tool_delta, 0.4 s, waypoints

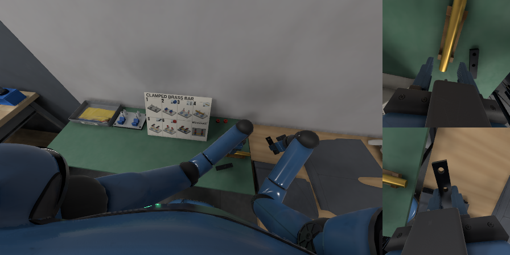R 474 658 334, 4 94 33, 93 -16 33, 23. L 238 686 342, 1 100 5, -9 5 -99, 51. Base. Head 9 54. Camera 1621, 0 81 58, 100 0 0

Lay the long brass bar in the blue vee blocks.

R475505492498503542477 L537500517494499504500
